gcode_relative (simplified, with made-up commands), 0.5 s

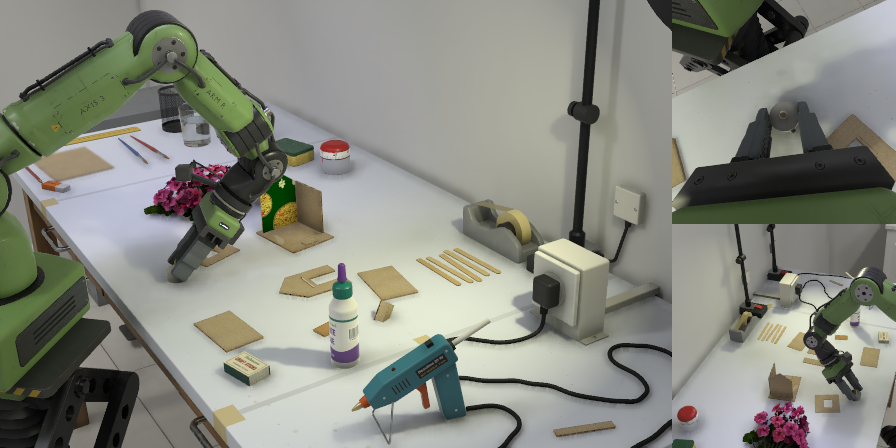R 244 -193 22, -34 58 -74, 87 50 0, 35. Camera -997 -800 686, 88 24 -41, 25 -97 -4

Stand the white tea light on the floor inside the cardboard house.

G91 G1 X15.4 Y-16.9 Z30.1 A-0.1 B0.1 C-11.3 S33.5
